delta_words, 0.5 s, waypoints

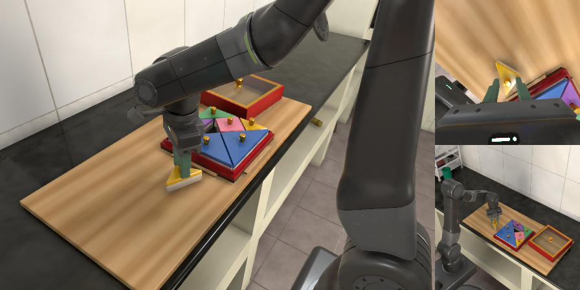R -52 455 525, 0 100 0, -40 0 91, 36. Base. Camera 521, 4 60 80, 100 -6 0

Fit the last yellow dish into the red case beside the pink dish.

R down 6 away 1 B500500500
